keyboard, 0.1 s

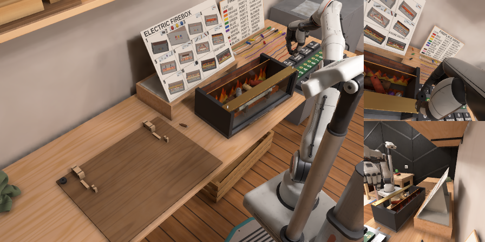R 535 905 1474, -1 100 -2, -35 1 93, 11, tips 21 43 177, 22 87 178, 10 64 89, -14 60 80, -31 60 72. Base. Camera 1199, 0 68 73, 100 0 0

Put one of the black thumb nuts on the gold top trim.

> d10 f15 w7 x11
